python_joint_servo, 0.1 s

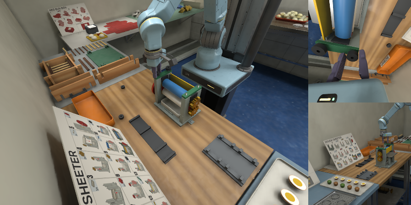R joints -19 24 -20 112 -3 55 43, 504 30 198, -2 1 -100, 90 43 -1, 34. Torso joints 539. Base. Camera 815 449 539, -41 -59 -70, -78 62 -6
arm.servo_j([-0.332, 0.413, -0.344, 1.958, -0.054, 0.957, 0.751])
arm.gripper.move(0.034)
torso.move(0.539)
base.move(0.000, 0.000, 0.000)

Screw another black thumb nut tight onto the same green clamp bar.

arm.servo_j([-0.253, 0.395, -0.216, 1.969, -0.134, 0.944, 0.345])
